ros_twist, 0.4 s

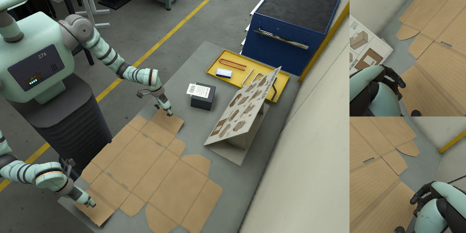R 514 -208 887, -16 -2 -99, 98 11 -16, 29, tips 13 11 91, 13 69 91, 5 36 63. L 468 300 889, -16 -1 -99, -99 -7 16, 30, tips 13 -10 91, 13 -69 92, 5 -37 62. Base. Camera 926 -173 1773, -36 45 -81, 77 64 1

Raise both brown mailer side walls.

right_twist: {linear: {x: -0.001, y: -0.118, z: -0.109}, angular: {x: 0.00, y: 0.01, z: 0.18}}
right_gripper: {position: 0.029}
right_thumb: {thumb_x: 0.000, thumb_y: 0.000, thumb_z: 0.000}
right_index: {index_x: 0.000, index_y: 0.000, index_z: 0.000}
right_middle: {middle_x: 0.000, middle_y: 0.000, middle_z: 0.000}
left_twist: {linear: {x: -0.012, y: 0.141, z: -0.106}, angular: {x: 0.00, y: 0.01, z: -0.20}}
left_gripper: {position: 0.029}
left_thumb: {thumb_x: 0.000, thumb_y: 0.000, thumb_z: 0.000}
left_index: {index_x: 0.000, index_y: 0.000, index_z: 0.000}
left_middle: {middle_x: 0.000, middle_y: 0.000, middle_z: 0.000}
cmd_vel: {linear: {x: 0.000, y: 0.000}, angular: {z: 0.000}}
